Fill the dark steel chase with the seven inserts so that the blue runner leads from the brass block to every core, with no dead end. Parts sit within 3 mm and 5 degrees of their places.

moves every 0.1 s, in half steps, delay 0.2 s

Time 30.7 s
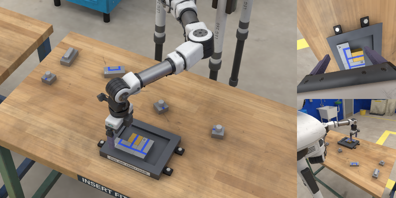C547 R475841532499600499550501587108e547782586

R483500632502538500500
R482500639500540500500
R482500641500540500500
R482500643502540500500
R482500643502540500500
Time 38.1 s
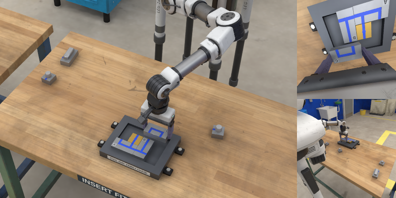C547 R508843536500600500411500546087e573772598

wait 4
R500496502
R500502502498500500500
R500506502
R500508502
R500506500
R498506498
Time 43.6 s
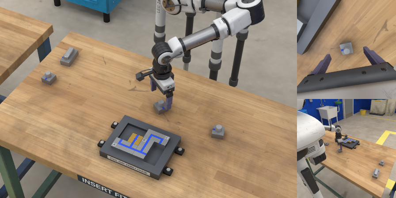C547 R512845579500600500452500588101e593768616

R502520502500500498460
R502530502500500500460
R502534502
R500530500500500500460
R500522500500500500471
hold
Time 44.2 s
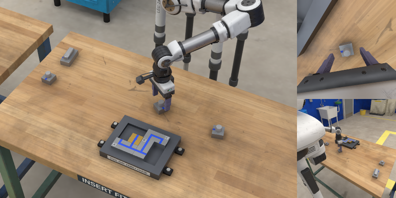C547 R513849579500600500452500588080e593770615

hold
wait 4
R500500500500500500468
hold
hold
hold
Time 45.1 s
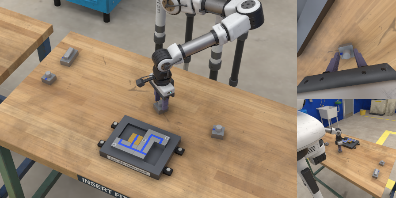C547 R513853579500600500452500588044e593771615

hold
hold
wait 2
R498492500
R498478496500502500500
R488454485500510500500
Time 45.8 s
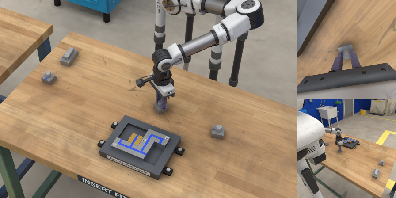C547 R513853579500600500452500588023e593771615

R475426468498522500500
R454418444500538500500
R436430422500552500500
R422456405500564500500
R417480400500570500500
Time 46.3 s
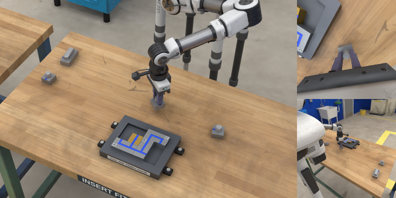C547 R509843575500600500461500592023e588767612

R417496400500570500500
R420500402500568500500
R429502413498560500500
R445508431498548500500
R465516453498532500500
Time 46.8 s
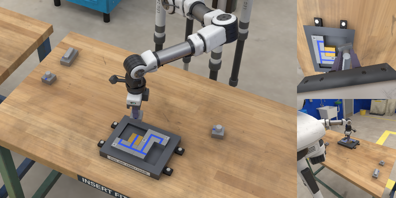C547 R487835550500600501522499598023e565773594

R483520476498516500500
R495518490498506500500
R500512498
hold
R500500500
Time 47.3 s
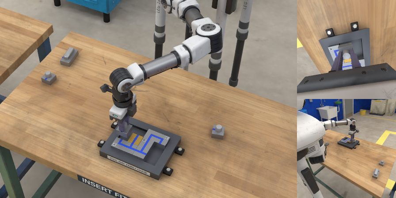C547 R478839539500600500545500589023e554778589

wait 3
R500498500
R500502500502500500500
R500506500
R500508502
R502508500
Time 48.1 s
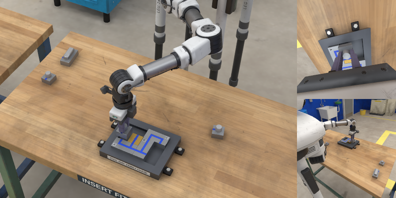C547 R478841539500600500546500589023e554779589

R504508500
R504508498
R504508498
R502508498
R500508500
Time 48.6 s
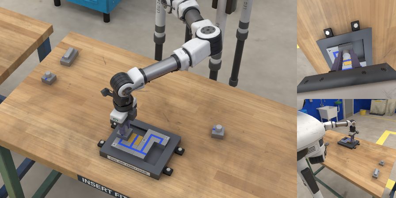C547 R479843539500600500546500589023e554780588

R500510500
R500510500
R500510498
R498508498
R498508498
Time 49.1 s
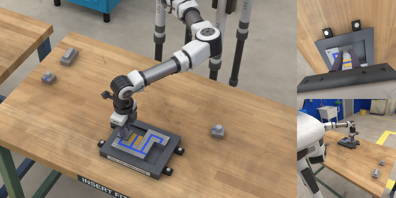C547 R479847538500600500546500589023e554782588

R500504500
hold
hold
R500498500
hold
